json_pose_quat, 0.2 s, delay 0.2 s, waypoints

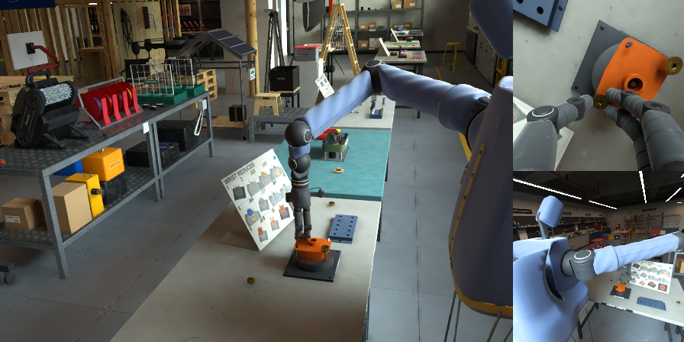R 640 -328 100, 0 0 -100, -39 92 0, 18, tips 0 -20 177, 15 21 178, -15 19 178. Base. Camera 282 1134 871, 31 -89 -33, -95 -31 -5
{"arm": {"position": [0.640, -0.328, 0.100], "rotation": [0.001, -0.201, 0.980, 0.002], "gripper": 0.018, "thumb": [0.000, -0.020, 0.177], "index": [0.015, 0.021, 0.178], "middle": [-0.015, 0.019, 0.178]}, "base": [0.000, 0.000, 0.000]}

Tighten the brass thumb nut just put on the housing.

{"arm": {"position": [0.639, -0.328, 0.101], "rotation": [0.001, -0.195, 0.981, 0.002], "gripper": 0.015, "thumb": [0.000, -0.018, 0.176], "index": [0.015, 0.019, 0.178], "middle": [-0.015, 0.014, 0.178]}}
